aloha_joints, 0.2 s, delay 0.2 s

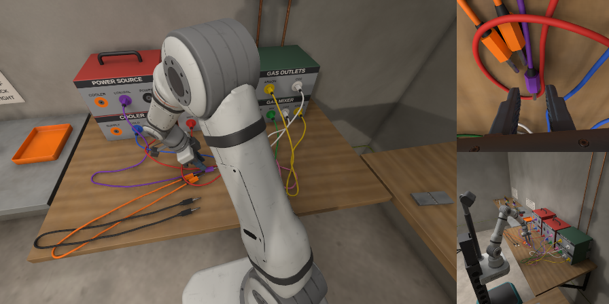R joints -25 26 114 -30 57 135, 493 100 52, 0 -46 -89, 100 0 0, 28. Torso joints 442. Base. Head -15 47. Camera 1 130 624, 66 -17 -73, -25 -97 0
[-0.437, 0.447, 1.983, -0.519, 0.993, 2.362, 0.25, 0.442, 0.000, 0.000, 0.000, -0.256, 0.815]

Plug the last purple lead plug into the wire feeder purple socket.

[-0.421, 0.506, 2.019, -0.604, 0.938, 2.440, 0.25, 0.442, 0.000, 0.000, 0.000, -0.255, 0.815]
